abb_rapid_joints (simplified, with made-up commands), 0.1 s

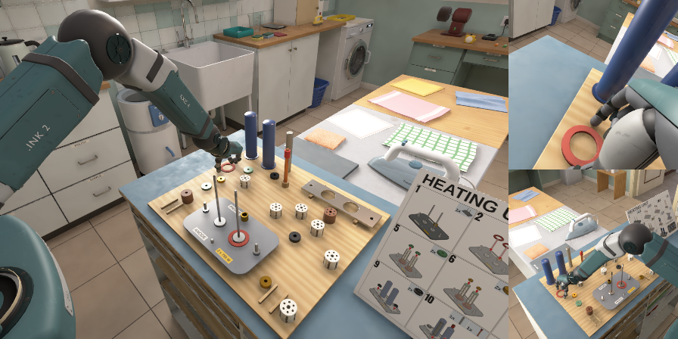R joints -19 56 90 -7 28, 679 246 23, 2 31 -95, 100 -6 0, 38, tips 15 10 124, 15 83 125, 6 43 74. Torso joints 710. Base. Camera 204 -392 592, 55 58 -60, 72 -69 -2
MoveAbsJ [-19.1,56.2,89.9,-6.7,28.4], v10, fine, tool0;
g_MoveTo 38.3;
Set_thumb [14.8,9.7,124.0];
Set_index [15.2,82.8,125.3];
Set_middle [6.2,43.2,74.3];
Set_torso [709.5];
Set_base [0.0,0.0,0.0];

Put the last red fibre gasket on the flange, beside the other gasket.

MoveAbsJ [-19.1,56.5,89.9,-6.9,28.4], v20, fine, tool0;
g_MoveTo 28.6;
Set_thumb [15.0,16.9,124.0];
Set_index [15.2,77.8,125.3];
Set_middle [6.2,43.2,74.4];
